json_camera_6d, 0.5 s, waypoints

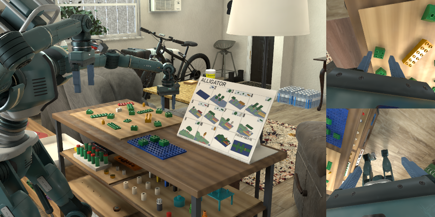R -271 -80 1268, 1 96 27, -18 27 -95, 110. L 27 -6 1967, 1 96 26, -95 9 -30, 47. Base. Camera 590, -1 -96 -27
{"right": {"position": [-0.271, -0.080, 1.268], "rotation": [0.984, 0.037, -0.177, -0.180, 0.269, -0.946], "gripper": 0.110}, "left": {"position": [0.027, -0.006, 1.967], "rotation": [0.313, 0.249, -0.916, -0.950, 0.089, -0.300], "gripper": 0.047}, "base": [0.000, 0.000, 0.000]}

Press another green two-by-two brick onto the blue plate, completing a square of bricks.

{"right": {"position": [-0.271, -0.080, 1.268], "rotation": [0.984, 0.037, -0.177, -0.180, 0.269, -0.946], "gripper": 0.110}, "left": {"position": [0.030, 0.000, 1.974], "rotation": [0.308, 0.255, -0.916, -0.951, 0.091, -0.295], "gripper": 0.047}, "base": [0.000, 0.000, 0.000]}
